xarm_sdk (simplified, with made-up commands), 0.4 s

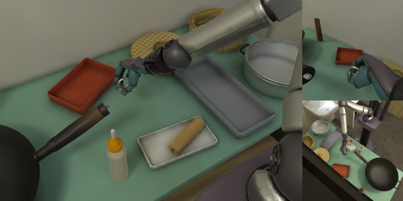R 588 56 994, 5 40 -91, 99 12 11, 12, tips 15 32 124, 23 61 125, 6 58 125, -10 43 56, -22 42 51. Base. Camera 13 307 1620, 57 -36 -74, -52 -85 1
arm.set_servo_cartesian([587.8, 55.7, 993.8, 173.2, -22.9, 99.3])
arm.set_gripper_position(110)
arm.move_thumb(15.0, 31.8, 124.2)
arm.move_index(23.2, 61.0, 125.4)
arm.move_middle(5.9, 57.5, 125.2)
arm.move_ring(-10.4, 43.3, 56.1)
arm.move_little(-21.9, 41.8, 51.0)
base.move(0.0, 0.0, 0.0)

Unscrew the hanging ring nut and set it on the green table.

arm.set_servo_cartesian([615.2, 44.7, 970.1, 179.2, -4.2, 91.4])
arm.set_gripper_position(0)
arm.move_thumb(17.7, 47.7, 119.3)
arm.move_index(21.5, 50.0, 121.5)
arm.move_middle(5.7, 53.5, 123.2)
arm.move_ring(-10.2, 43.2, 55.9)
arm.move_little(-21.2, 41.0, 51.6)
